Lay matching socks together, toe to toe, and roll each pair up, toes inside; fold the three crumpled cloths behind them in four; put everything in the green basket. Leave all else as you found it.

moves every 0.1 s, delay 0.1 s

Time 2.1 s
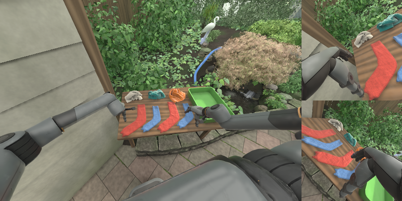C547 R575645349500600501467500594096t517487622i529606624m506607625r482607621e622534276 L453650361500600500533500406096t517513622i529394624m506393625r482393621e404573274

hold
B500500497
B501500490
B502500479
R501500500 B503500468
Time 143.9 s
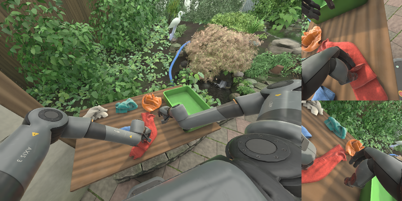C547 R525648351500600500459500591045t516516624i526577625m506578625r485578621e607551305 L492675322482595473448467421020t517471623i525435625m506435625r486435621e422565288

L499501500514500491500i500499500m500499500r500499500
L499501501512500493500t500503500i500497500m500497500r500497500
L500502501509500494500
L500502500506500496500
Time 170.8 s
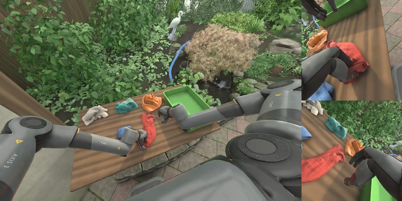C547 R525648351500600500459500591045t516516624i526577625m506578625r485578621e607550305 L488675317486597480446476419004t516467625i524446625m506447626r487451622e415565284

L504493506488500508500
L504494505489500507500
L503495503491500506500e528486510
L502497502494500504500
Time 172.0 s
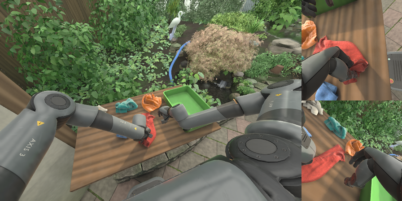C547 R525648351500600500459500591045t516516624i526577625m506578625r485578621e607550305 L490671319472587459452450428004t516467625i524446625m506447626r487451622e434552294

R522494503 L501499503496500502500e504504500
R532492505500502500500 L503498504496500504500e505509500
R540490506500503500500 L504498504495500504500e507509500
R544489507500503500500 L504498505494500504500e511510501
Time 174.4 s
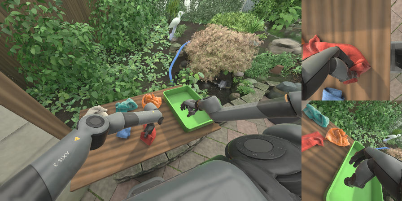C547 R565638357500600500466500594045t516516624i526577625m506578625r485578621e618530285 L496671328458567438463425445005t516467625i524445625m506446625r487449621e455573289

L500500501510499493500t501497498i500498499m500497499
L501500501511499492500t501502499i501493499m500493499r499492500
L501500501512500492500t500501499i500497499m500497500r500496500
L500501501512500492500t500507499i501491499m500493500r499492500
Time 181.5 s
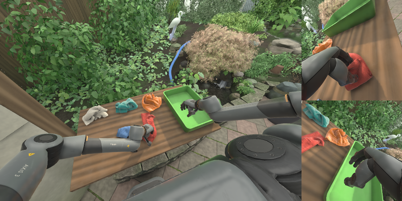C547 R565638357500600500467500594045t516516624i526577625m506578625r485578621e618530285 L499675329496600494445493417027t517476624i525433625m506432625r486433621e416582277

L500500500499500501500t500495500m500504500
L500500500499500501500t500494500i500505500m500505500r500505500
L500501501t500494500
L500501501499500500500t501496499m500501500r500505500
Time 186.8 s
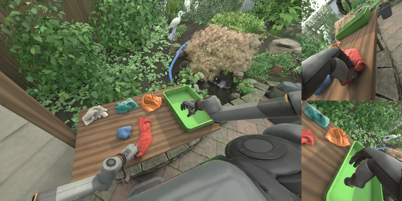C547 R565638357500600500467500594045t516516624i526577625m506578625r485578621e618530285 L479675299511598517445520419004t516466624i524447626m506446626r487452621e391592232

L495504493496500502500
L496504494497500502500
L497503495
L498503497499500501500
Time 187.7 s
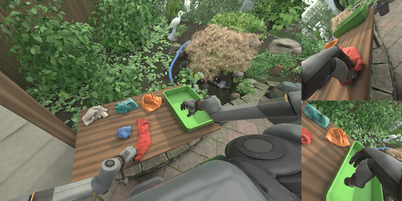C547 R565638357500600500467500594045t516516624i526577625m506578625r485578621e618530285 L477676295507599512445514418004t516466624i524447626m506446625r487452621e390589234

L498503498t501496499i500497499m500498499
L498503498t501503499i501488500m500492499r499490500
L498503498t501499500i500496499m500498500r500495500
L498502498t501505500i501492499m500492500r499493500
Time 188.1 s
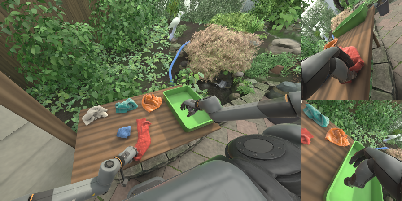C547 R565638357500600500467500594045t516516624i526577625m506578625r485578621e618530285 L476677295507599512445514418010t517467624i525440625m506441624r486442621e390589233

L499502498t500502500i500496499m500495500r500496500
L499502498t500507500i501490499m500489500r499492500
L498502498499500500500t500503500i501495499m500494500r500497500
L498501497t500510500i501490499m500489500r499493500
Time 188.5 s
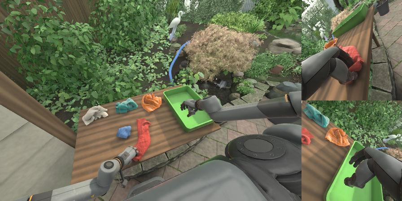C547 R565638357500600500467500594045t516516624i526577625m506578625r485578621e618530285 L476677294507599512445514418020t517469623i525433624m506433624r486435621e389589232

L498501497498500501500i501494500m500493500r500496500
L498501497t500513500i501491500m500491500r499493500
L498501497498500501500t500513500i500498501m500493500
L498501497498500502500t500513500i500499501m500493500r500495500
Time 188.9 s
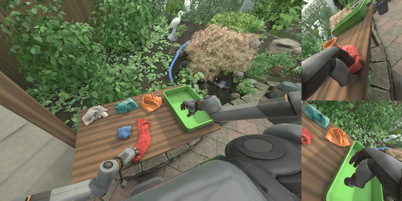C547 R565638357500600500467500594045t516516624i526577625m506578625r485578621e618530285 L475677293506599509445511418037t517477623i526424623m506424624r485429621e389588232

L498501497498500502500t500513500i500499501m500493500r499494500
L498501497t500511500
L499501498499500501500t500510500i500496501m500495500r500495500e499497505
hold
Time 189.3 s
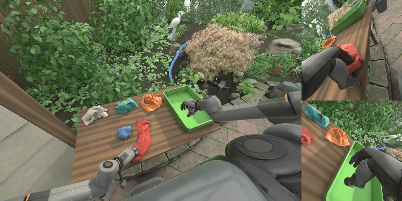C547 R565638357500600500467500594045t516516624i526577625m506578625r485578621e618530285 L474677291504600507444508417055t517490623i526422624m506417624r485423621e388587234

L500501499499500500500t500503500i500497500m500498500
L500498500t499499500m500500501r500499500
L500495500t500496500m500501501
L500491501t500493501m500503501
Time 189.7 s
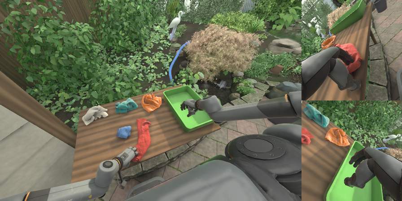C547 R565638357500600500467500594045t516516624i526577625m506578625r485578621e618530285 L474676291504600506444507417061t517494623i527419625m506415624r484420621e388586235

L501488501t500493500i500501500m500504500
L501488501t500495500
L501489501t500498500i500502500m500502500
L502491503t500498500i500502500
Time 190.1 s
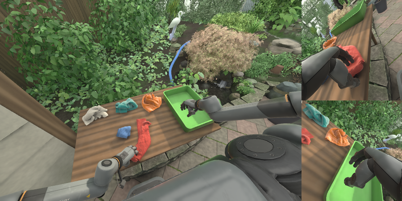C547 R565638357500600500467500594045t516516624i526577625m506578625r485578621e618530285 L474672291504600506444507417052t517487623i527419625m506419624r484420621e386583236

L504493505499500501500t500493500i500504500m500502500r500501500
L506494509498500502500t500498500i500501500m500501500
L508494512498500502500t500494500i500504500m500503500
L509494513498500501500t500502500i500500499m500501500r500501500
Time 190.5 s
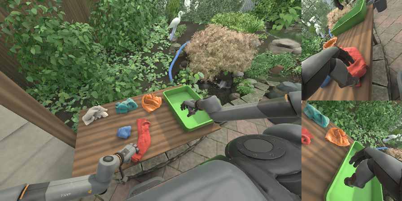C547 R565638357500600500467500594045t516516624i526577625m506578625r485578621e618530285 L476669294502600504444505417046t517483623i526422625m506420625r485421621e387582240

L509495512497500501500t500501500i500501500m500502500r500501500e506494523
L507496510i500499500
L506496509498500501500r500501500
L503498505499500501500
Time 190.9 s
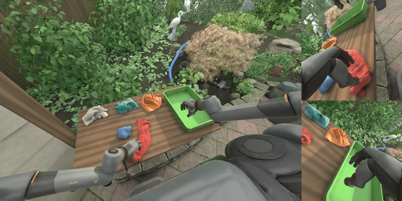C547 R565638357500600500466500594045t516516624i526577625m506578625r485578621e618530285 L479667299501600501444501417045t517484623i526423625m506422625r485422621e389580248

hold
hold
hold
L496501498501502499500
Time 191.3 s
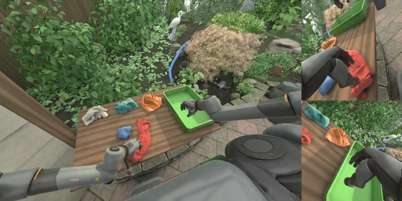C547 R565638357500600500467500594045t516516624i526577625m506578625r485578621e618530285 L480666300500600500444500417045t517484623i526423625m506423625r485422621e390580251

L491502495502504499500
L488504492502505498500
L487505492503505498500
L489505494503504498500
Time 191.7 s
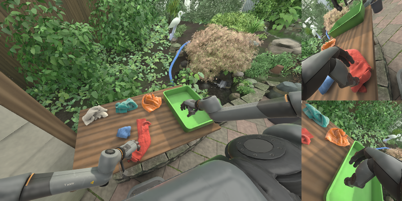C547 R565638357500600500467500594045t516516624i526577625m506578625r485578621e618530285 L476668298502600503440504420045t517484623i526423625m506423625r485422621e387579246

L492505495502503498500
L496507497501502499500
L499509499
L500510500
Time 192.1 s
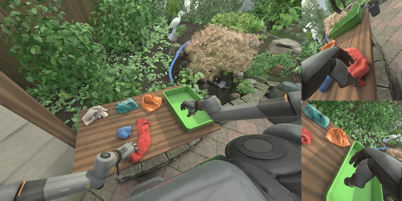C547 R565638357500600500467500594045t516516624i526577625m506578625r485578621e618530285 L473670296504600506436507423045t517484623i526423625m506423625r485422621e386579241

L500510500
L500511500
L500511500
L500510500
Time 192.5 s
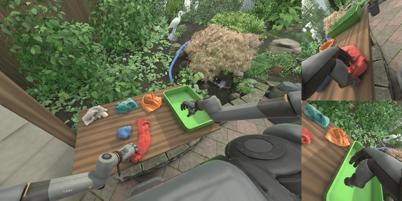C547 R565638357500600500467500594045t516516624i526577625m506578625r485578621e618530285 L473675296504600505436507423045t517484623i526423625m506423625r485422621e387583240

L500507500
L500504500
hold
L499502500500500500500t500499500i500501500
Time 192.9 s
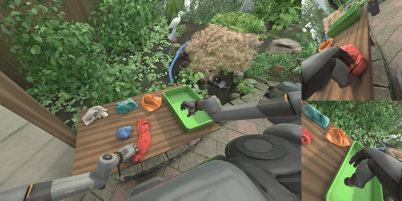C547 R565638357500600500467500594045t516516624i526577625m506578625r485578621e618530285 L473677296504600506436507423045t517484623i526423624m506423624r485422621e388585239

hold
Lt500502500i500498500m500498500r500498500
L499502499m500497500
Lt500503500i500496500m500496500r500497500
L498502498t500505501i500495501m500494501r500497500
L498502498r500498500
L498502498t501509500i501493500m500493500r500496500
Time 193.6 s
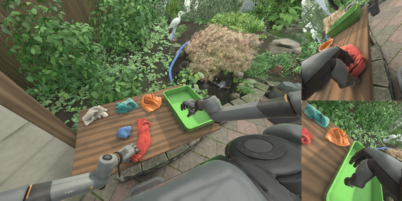C547 R565638357500600500467500594045t516516624i526577625m506578625r485578621e618530285 L473677296504600506436507423049t517485623i527420625m506420624r484419621e388585239

L497503497t501507500i500496500m500496500r500498500
L497503497499500500500t501511500i501493500m500493500r500495500
L497503497t501509500i501495500m500495500r500497500
L497503496499500501500t501511499i501493499m500493499r500495500
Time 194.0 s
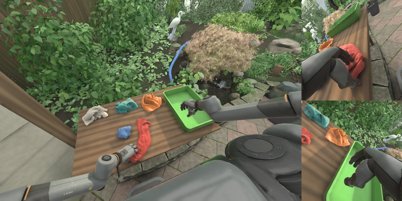C547 R565638357500600500467500594045t516516624i526577625m506578625r485578621e618530285 L472677295504600505436507423061t517491624i527414625m506413625r484416621e387584238

L496503496t501511499i501493499m500493500r500495500
L496502497t500510499i501494499m500494500r500495500
L497502497t500509499i501493499m500493500r500495500
L497502497r500496500
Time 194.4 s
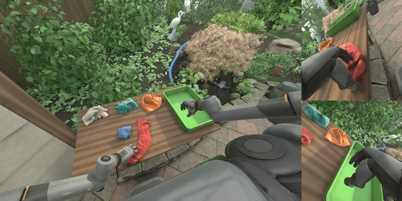C547 R565638357500600500467500594045t516516624i526577625m506578625r485578621e618530285 L471677294503600505436506423080t518502623i528406624m506406624r484410621e387583238

L497501497t500505499i501495499m500494499r500495500
L497501497499500501500t500503500i500497500m500496500
L498501497t500504500i500496500m500495500r500495500
L498501498t500502500i500498501m500497500
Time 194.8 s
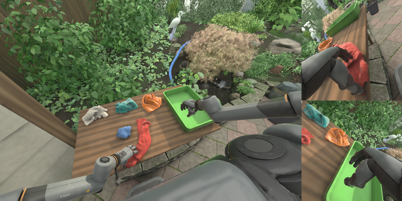C547 R565638357500600500467500594045t516516624i526577625m506578625r485578621e618530285 L470677293503600504436505423093t517509622i529400623m506399624r483405621e386583237

L498501498t500502499i500497500m500496500r500496500e499498502
L498501498i500499500
Lt500501500m500499501
Li500501501
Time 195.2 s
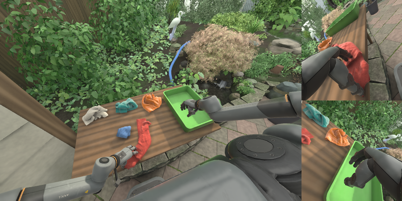C547 R565638357500600500467500594045t516516624i526577625m506578625r485578621e618530285 L470677292503600504436505423096t517510622i529396624m506396624r483400621e386582237

L499501500t500499501m500501501
Lt500498500i500503501m500502500
Lt500498500
Lt500498500i500503501m500503500
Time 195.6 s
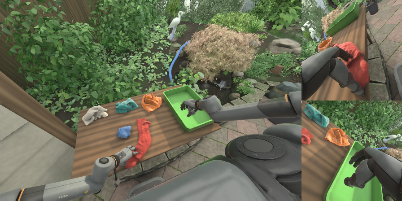C547 R565638357500600500467500594045t516516624i526577625m506578625r485578621e618530285 L470677292503600504436505423096t517510623i529397624m506396625r483400621e386582237

L499500500t500496501i500504500m500504500r500501500
L499497500t500492502i500504501m500502501r500504500
L499494500t500495501i500502500m500503500r500501500
L500491500m500501500r500504500
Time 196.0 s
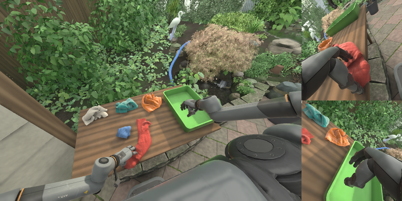C547 R565638357500600500467500594045t516516624i526577625m506578625r485578621e618530285 L469677291503600504436505423090t517506623i528401625m506399624r483401621e386581237

L501490500t500496501i500502501m500502500
L501491500t500499500i500501500m500502500r500501500
L500493500t500497500i500503500m500505500r500503500
L501495501t500499499i500502499m500505500
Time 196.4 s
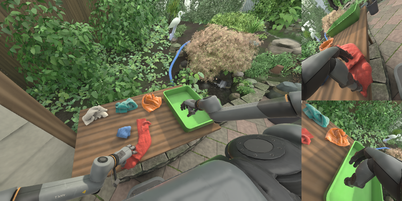C547 R565638357500600500467500594045t516516624i526577625m506578625r485578621e618530285 L470673292503600504436505423084t517501624i528402626m506401625r483404621e384579237

L502497502499499500500t500498499i500502499m500505500r500504500
L504497504499498500500t500497499i500503499m500505500r500503500
L505497506t500495500i500505500m500505500r500504500
L507497507500498501500i499506500m500504500
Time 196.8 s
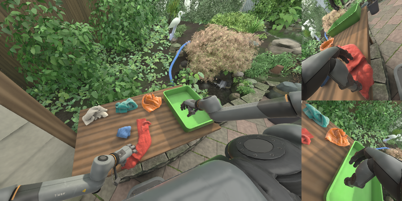C547 R565638357500600500467500594045t516516624i526577625m506578625r485578621e618530285 L470671292502600503437504422076t517499623i528405625m506407625r483408621e385578239

L508497508500497501500t499496500i499506500m500505500r500504500
L509497509499497500500i500501500m500501500r500503500
L508497510499497500500t500493500i500503500m500502500r500505500
L509498510500497501500t500497500i500504500m500503500
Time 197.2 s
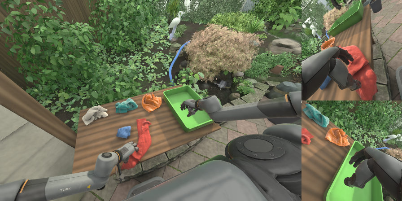C547 R565638357500600500467500594045t516516624i526577625m506578625r485578621e618530285 L474670296502600502440503420066t517494623i527412625m506412625r484412621e386579243

L509498510500497501500t500496500m500502500r500504500
L509498510499497500500m500502500r500501500e507501514
L509498510499497500500t500496500i500505500m500505500r500504500
L509499509t500497500
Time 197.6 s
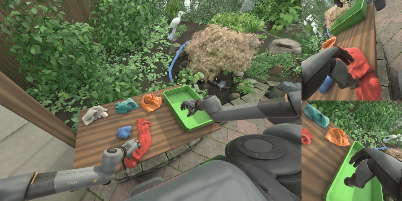C547 R565638357500600500467500594045t516516624i526577625m506578625r485578621e618530285 L478669300501600501444502417059t517490623i527415625m506414625r484416621e389581248

L508498509500498500500t500496500i499505500m500505500r500505500
L507498508500497501500t500499500i500501500m500501500
L506499506t500494500i500503500m500501500r500504500
L505499505499498500500t500499500m500502500r500502500
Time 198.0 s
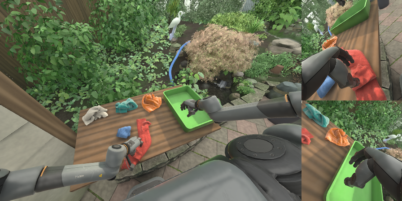C547 R565638357500600500467500594045t516516624i526577625m506578625r485578621e618530285 L481669304500600501447501415050t517486623i527420625m506419625r485421621e392582252

L504499504t500499500i500501500m500501500r500502500
Lt500493500i500505500m500504500
Lt500501500i500500501m500501500
Lt500494500i500503500m500502500
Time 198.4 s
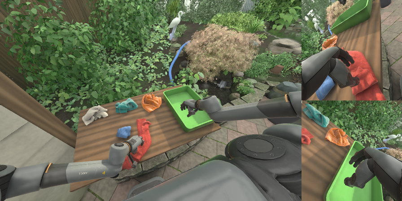C547 R565638357500600500467500594045t516516624i526577625m506578625r485578621e618530285 L483668306500600500449500414045t517483624i526422625m506421625r485423621e394583254

Lt500502500i500500499m500502500
L500501500i500501500
L500504500m500501500
L500507500501500500500
